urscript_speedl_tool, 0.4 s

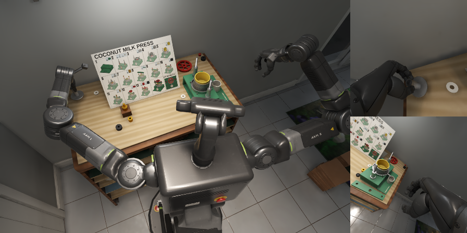R 386 657 680, 0 100 0, -36 0 93, 28, tips 15 25 124, 24 68 125, 7 68 125, -10 40 66, -22 40 59. L -548 893 777, 0 100 0, 68 0 -74, 15, tips 15 -31 124, 24 -61 126, 6 -62 125, -10 -41 57, -22 -41 52. Base. Camera 977, 1 83 55, 100 -1 0

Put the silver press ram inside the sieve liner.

speedl(in_tool([0.000, 0.001, 0.000, 0.00, 0.00, 0.00]), a=5) # right
rq_move(181) # right
set_thumb([0.000, 0.000, 0.000]) # right
set_index([0.000, 0.000, 0.000]) # right
set_middle([0.000, 0.000, 0.000]) # right
set_ring([0.000, 0.000, 0.000]) # right
set_little([0.000, 0.000, 0.000]) # right
speedl(in_tool([-0.052, 0.008, -0.157, 0.00, 0.00, 0.00]), a=5) # left
rq_move(255) # left
set_thumb([0.000, -0.005, 0.000]) # left
set_index([0.000, 0.002, 0.000]) # left
set_middle([0.000, 0.003, -0.002]) # left
set_ring([-0.002, -0.003, -0.002]) # left
set_little([-0.001, -0.002, -0.002]) # left
set_base([0.000, 0.000, 0.000])
